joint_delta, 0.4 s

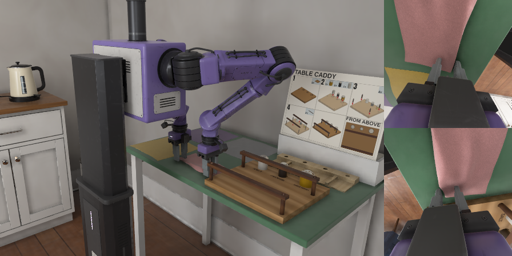R joints 99 32 34 133 -112 -59 38, 271 -151 19, 4 0 -100, 100 -1 4, 32. L joints 97 10 43 121 -98 -57 42, 285 48 18, 3 0 -100, -100 1 -3, 33. Torso joints 828. Base. Camera -597 -981 567, 65 70 -29, 74 -68 1

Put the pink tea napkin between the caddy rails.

R495498499495495502501500 L495498498495496502500500 B500500500
